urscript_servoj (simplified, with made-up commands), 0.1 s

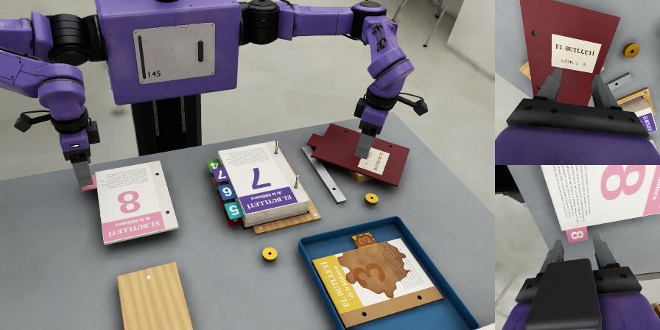R joints 150 73 37 137 -44 -101 -3, 353 -259 70, 0 0 -100, 100 0 0, 58. L joints 97 80 91 110 -45 -120 -65, 451 388 75, 0 0 -100, 70 -71 0, 58. Torso joints 616. Base. Camera 1090 -183 726, -68 28 -68, 33 94 6
right: servoj([2.6236, 1.2770, 0.6528, 2.3935, -0.7709, -1.7595, -0.0500])
right: rq_move(97)
left: servoj([1.6877, 1.3995, 1.5940, 1.9124, -0.7927, -2.0894, -1.1344])
left: rq_move(97)
set_torso([0.616])
set_base([0.000, 0.000, 0.0000])

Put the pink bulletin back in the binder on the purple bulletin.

right: servoj([2.5939, 1.2790, 0.6406, 2.3991, -0.8209, -1.7264, -0.0590])
set_base([0.000, 0.000, -0.0001])
